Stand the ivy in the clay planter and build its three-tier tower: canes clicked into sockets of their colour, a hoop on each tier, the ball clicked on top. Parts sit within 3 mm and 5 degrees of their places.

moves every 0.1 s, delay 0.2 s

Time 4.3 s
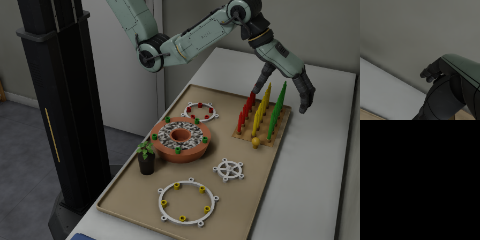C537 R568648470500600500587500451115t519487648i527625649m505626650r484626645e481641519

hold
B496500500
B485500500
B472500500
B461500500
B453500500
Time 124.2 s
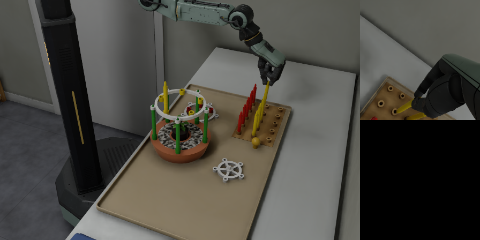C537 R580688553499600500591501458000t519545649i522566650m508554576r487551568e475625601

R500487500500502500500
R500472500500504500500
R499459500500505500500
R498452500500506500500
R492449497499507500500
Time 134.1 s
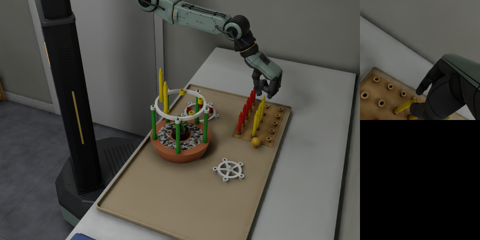C537 R576694542500600500587500451008t519537648i521575650m508552589r487549579e474623596

Rt500504499i500496499m500500499r500500499
Rt500502500i500498500m500500501r500500501
R500500500t500503500i500496500r500500501
Rt500502501
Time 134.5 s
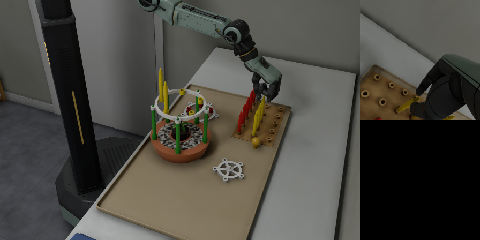C537 R576697541500600500587500451006t519538648i521573650m508552589r487549579e475623596

Rt500503500i501496500
Rt500504500i501496500
Rt500504500i501496500
Rt500504500i500496500
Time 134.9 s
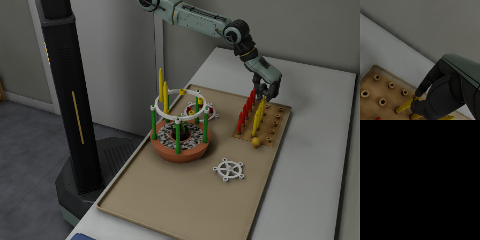C537 R576697541500600500587500451000t520541649i522569650m508552590r487549580e475623596

Rt500502499i500497499m500500499r500500499
Rt501506498i501494498m500500496r500500496
Ri501494497
Rt501508498i501493498m500500496r500500496
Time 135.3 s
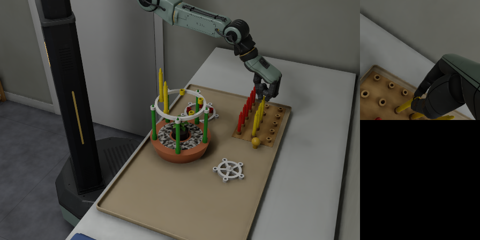C537 R576697541500600500587500451000t520543649i522567651m508552590r487549580e475623596

R500498500m500500496r500500497
R500494500i501493498m500500496r500500497
R500491500m500500496r500500497
R500488500m500500496r500501497
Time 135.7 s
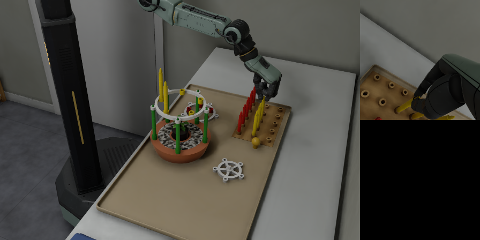C537 R576697541500600500587500451000t520544648i522566650m508552584r487549575e475623596

R499484500
R500481500m500500497r500501497
R500487500
Rm500501497r500501497
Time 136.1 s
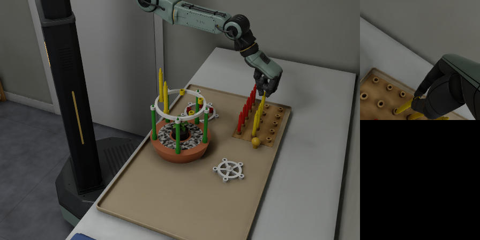C537 R576691541500600500587500451000t520544649i522566650m508553579r487550571e474624596

R500500500
hold
R500499500
R500488501
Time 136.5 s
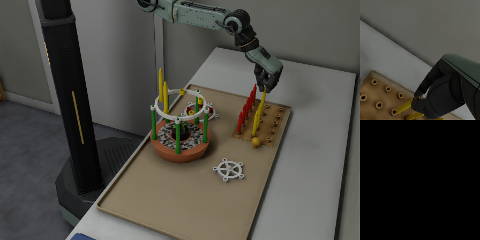C537 R576688541500600500587500451000t520544649i522566650m508553576r487551568e473624596

R500474501500501500500
R499461500500502500500
R496452500500503500500
R484453501500504500500
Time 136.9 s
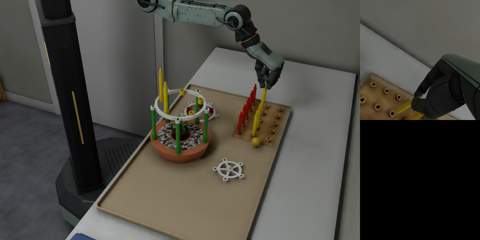C537 R576682541500600500587500450000t520544649i522566650m508554576r487551567e473624597

R470460502500504501500
R457477502501504501500
R449493502501503501500
R446503503500503501500
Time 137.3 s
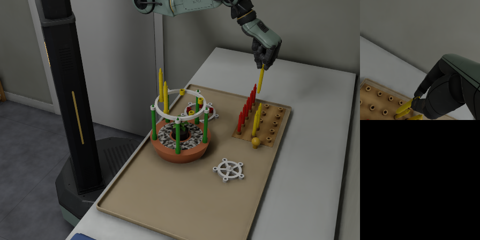C537 R569663542501600499584499446000t520544649i522566650m508554576r487551567e469627598

R447506503500503501500
R456507502501502501500
R468505501
R481504501500501501500
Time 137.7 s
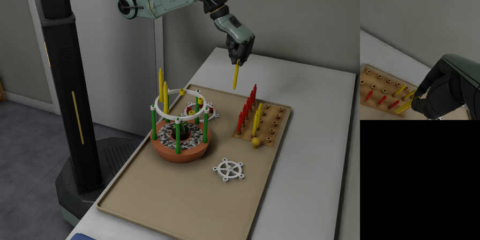C537 R546662543501600499581499442000t519544649i522566650m508554576r487551567e453635605

hold
hold
hold
hold
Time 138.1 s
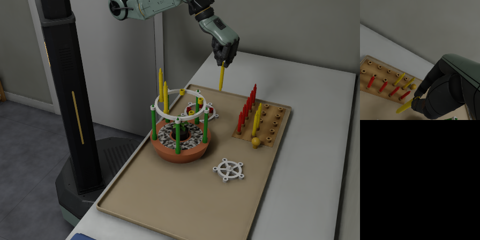C537 R536663543501600499580499440000t519544649i522566650m508554576r487551567e447637608

R499499500 B500500506
B500500515
R500500500 B500500522
B500500517
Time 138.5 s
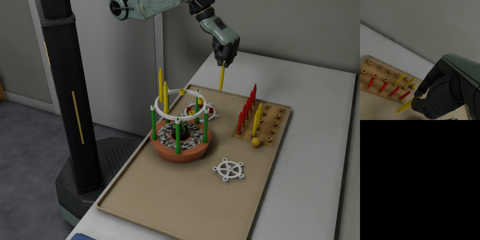C537 R537663544500600500581500441000t519544649i522566650m508554576r487551567e447637608

hold
hold
hold
R492490495500502500500 B500500500
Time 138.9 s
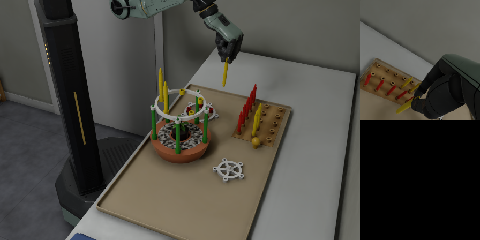C537 R540663550500600499583500445000t519544649i522566650m508554576r487551567e447637610

R484480490499505499500
R475477484499507499500
R466477478500508500500
R463478475500508500500
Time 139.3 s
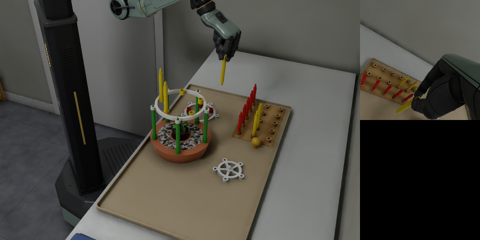C537 R537659548501600499581499442000t519544649i522566650m508554576r487551567e447637610

R463480475499508500500
R462481475499508500500
R462481475499508500500
R463484476499508500500
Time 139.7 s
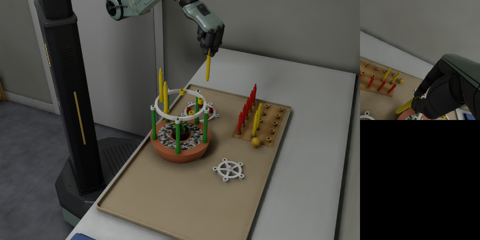C537 R521649537502600498573497432000t519544649i522566650m508554576r487551567e443637608

R465489477499508500500
R474500482499507500500
R485510489500506500500
R493509496500504500500
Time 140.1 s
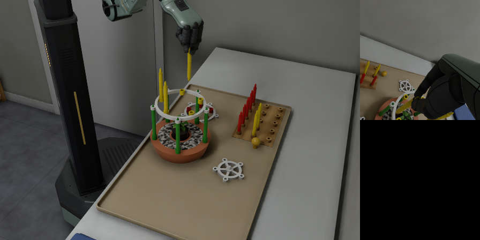C537 R505642526503600496564495424000t519544649i522566650m508554576r487551567e440637605

hold
hold
hold
R501506501
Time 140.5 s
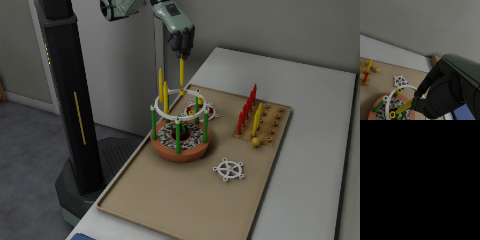C537 R501645523503600496560495420000t519544649i522566650m508554576r487551567e438638606

R501511503
R501511503
R500508502
R500507501
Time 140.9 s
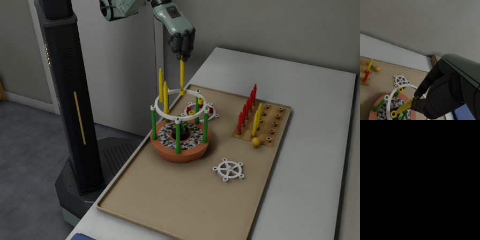C537 R501647524503600496560495420000t519544649i522566650m508554576r487551567e438638608

R500507500
R500505500
hold
hold
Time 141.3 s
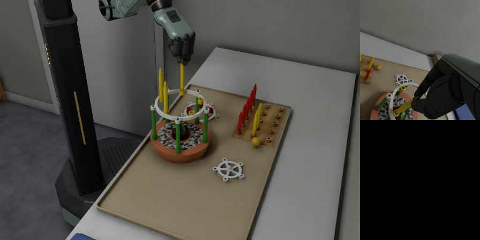C537 R501651524503600496560495420000t519544649i522566650m508554576r487551567e436638610

hold
R500504500t502511496i502489496m500500501r500501500
R500509500t502515495i502486495
R500510500
R499509500m500500499
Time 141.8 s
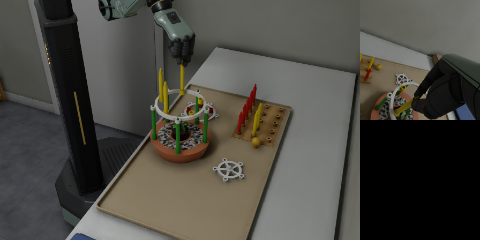C537 R501652524503600496560495420000t519545648i522566650m508554576r487551567e436639610

R499513501501500500500i503485495
R500516501
Rt502511497i502488496
Rt501506498i500493497m500500502r500500501
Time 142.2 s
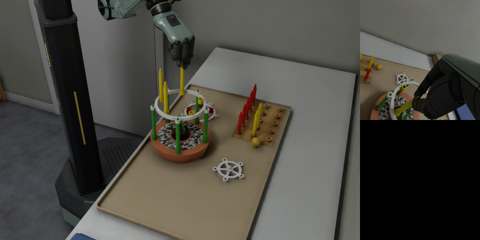C537 R501653524504600495559494420000t519546648i522566650m508554576r487552567e435639611

R500510500t501505499i500494498m500500504r500499503
R500504500m500499505r500498504
R500500500
R500496500m500500503r500499503
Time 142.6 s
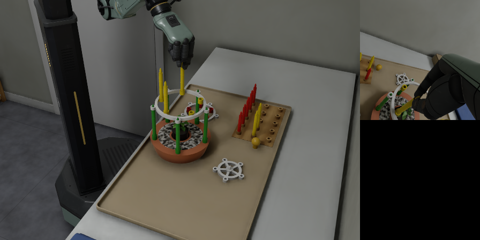C537 R501653524504600495559494420000t519545648i522566650m508553578r487551569e435639611

R500496500t501508498i501493498m500500501
Rt502509497i502491497r500501500
Rt502510497i502490497m500500499
Rt502511497i502489496m500500498r500500498
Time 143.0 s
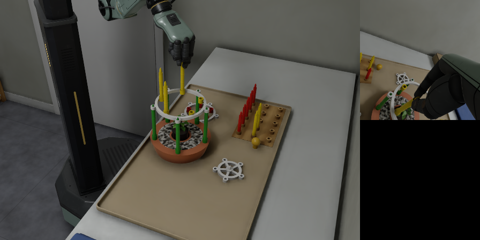C537 R501652524503600496560495420000t519545649i522566650m508553582r487549573e436639610

Rt501509498i501491497r500500499
R500501500t500503499i500497499m500500501
R500502500t500500499i500501500r500500501
R500502500t500499500i500501500
Ri500501500
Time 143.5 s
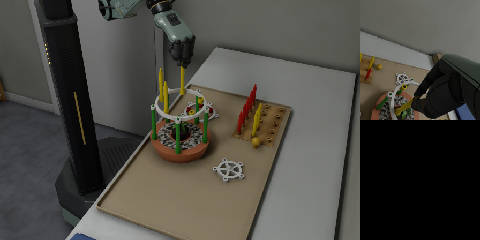C537 R501653524503600496560495420000t519544649i522566650m508553581r487550571e436639610

Rt500499500i500501500
Rt501497500i500503500
R500499500t500493500i499507500m500500502r500499502
R501497502t501493500i499507500m500500505r500499505
R507494508500499500500t500497500i499505500m499501504r500499506
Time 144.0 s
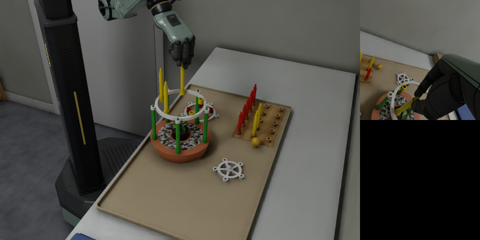C537 R501653524503600496560495420000t519542649i522568650m508553582r487550572e436639610

R515493515500497501500m499500503
R524502523500496501500m500500502r500500502
R531514527501495501500m500500502r500500501
R536521523501494500500m500500502
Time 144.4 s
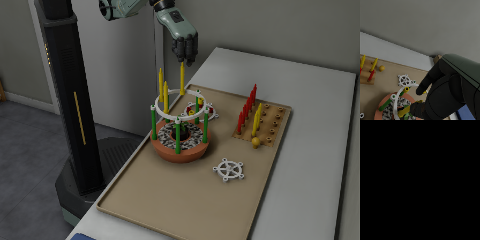C537 R504651528503600496561495421009t519536649i521575650m508553586r487549578e437639610

R540523515500494500500
R542524506501494500500r500500501
R542524500501494500500
R542523496500494500500
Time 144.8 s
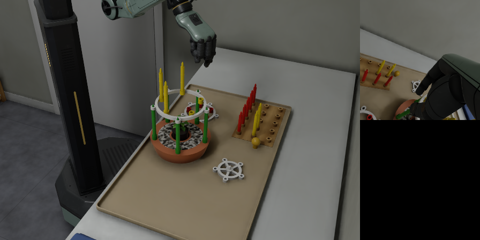C537 R520659537502600497568497426009t519536649i521576650m508553589r487549579e439639613

R543523494500494500500
R543523492500495499500
R542523490500495499500
R542523490500494499500
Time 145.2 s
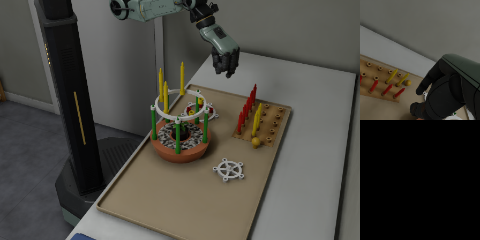C537 R539670537500600499574499433009t519536649i521576650m508553589r487549580e449636607

R541523490500495499500
R538522491500495500500
R535521492500495500500
R527519494500496499500
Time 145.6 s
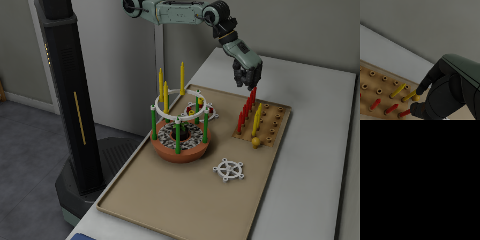C537 R558680533500600500579500439009t519536649i521576650m508553589r487549580e462630599

R518517495500497499500
R509510497
R502503498
hold
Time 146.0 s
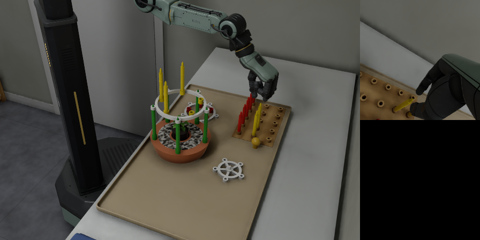C537 R570690531499600500583501445009t519536649i521576650m508553589r487549580e473622593

hold
hold
hold
R500507500
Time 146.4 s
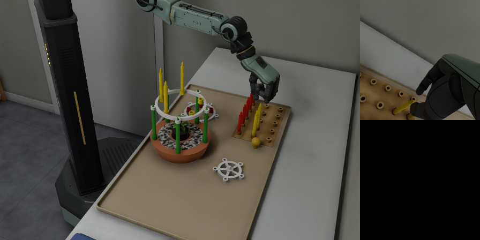C537 R571690530499600500583501445009t519536649i521576650m508553589r487549580e473622592

R500514500t500502500i500498500
R500515500t500504499i500496499r500500499
R500511500t501508498i501492498m500499497r500500497
R500506500500500499500t500501500i500499500m500500501r500499500
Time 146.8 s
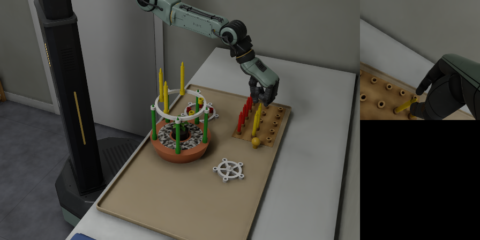C537 R571694530499600500583501445007t519538649i521575650m508553589r487549580e474621592

Ri500502501r500500501
Rm500500502
Rt500500501i500499500
Rt500504500i500495500
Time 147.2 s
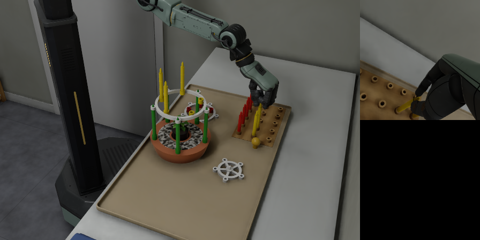C537 R571697530500600500583500445003t519540648i521572650m508553590r487548579e474621591

Rt500506500i500495500
Rt500506500i500495500
Rt500505500i501494500
Rt501502499i501496499
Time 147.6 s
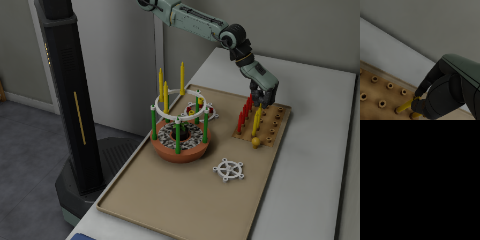C537 R571697530500600500583500445000t519544649i522568651m508552590r487549580e474621591

Rt501505498i501493497m500500497r500500497
Rt501508497i501493497m500499496r500500496
Rt501510497i501492497m500500496
R500497500m500500496r500500497
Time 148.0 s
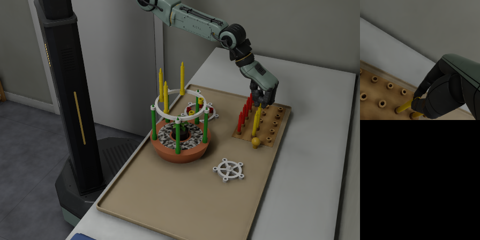C537 R571697530500600500583500445000t519544649i522566650m508552588r487549578e474621591

R500493500t501508498m500500496r500500497
R500490500m500500496r500500497
R499487501m500500496r500501497
R500483501
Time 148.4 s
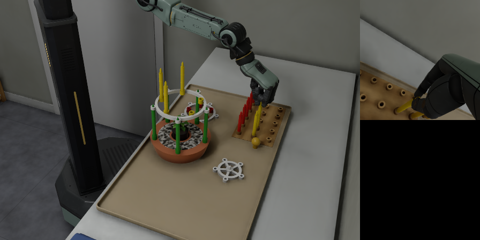C537 R571695530500600500583500445000t519545649i522566650m508552583r487549574e474621592

R500483500m500500496r500501497
R500489500
Rt502508498m500501497r500501497
hold
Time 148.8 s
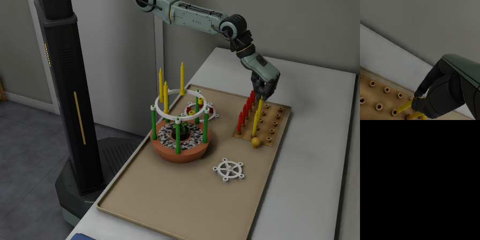C537 R571688530500600500583500445000t519545649i522566650m508553578r487550570e473622593

hold
R500486500500501500500
R499470500499503500500
R494459498499504500500
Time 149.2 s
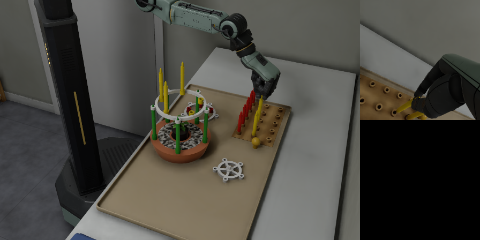C537 R571687530500600500583500445000t519545649i522566650m508553576r487551568e473622593

R487453496500505500500
R478454492500506500500
R469460488500506500500
R461468485500506501500
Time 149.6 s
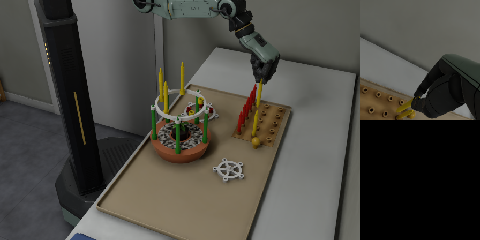C537 R567668529501600499579498439000t519545649i522566650m508553576r487551568e471624594

R456473484500506501500
R454476484500505500500
R454477483500505500500
R453478483501505501500
